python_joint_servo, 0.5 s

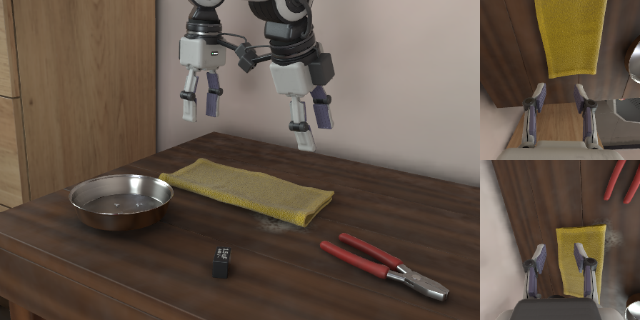R joints 97 -20 29 4 -43 70, 790 18 132, 40 15 -91, -71 -58 -40, 50. L joints 116 -5 74 2 -43 -50, 647 215 118, 0 0 -100, -80 -60 0, 51. Torso joints 330. Camera 475 -658 328, 26 91 -32, 96 -26 5
right.servo_j([1.690, -0.348, 0.503, 0.076, -0.746, 1.225])
right.gripper.move(0.050)
left.servo_j([2.032, -0.085, 1.290, 0.042, -0.750, -0.876])
left.gripper.move(0.051)
torso.move(0.330)

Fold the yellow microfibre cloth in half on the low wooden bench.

finish()
